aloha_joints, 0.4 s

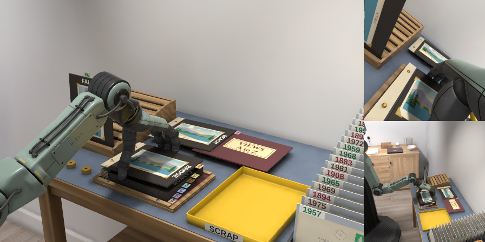R joints -34 6 113 8 -82 -11, 484 329 47, 1 2 -100, 69 72 2, 115, tips 20 -27 140, 27 138 142, 5 138 143, -16 138 139. Torso joints 625. Base. Camera 394 -822 666, 14 90 -41, 99 -17 -2
[-0.594, 0.110, 1.974, 0.134, -1.432, -0.184, 1.00, 0.020, -0.027, 0.140, 0.027, 0.138, 0.142, 0.005, 0.138, 0.143, -0.016, 0.138, 0.139, 0.625, 0.000, 0.000, 0.000]

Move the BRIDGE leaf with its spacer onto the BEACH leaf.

[-0.594, 0.124, 1.999, 0.132, -1.472, -0.179, 1.00, 0.018, -0.022, 0.142, 0.027, 0.131, 0.145, 0.005, 0.132, 0.144, -0.016, 0.136, 0.140, 0.625, 0.000, 0.000, 0.000]
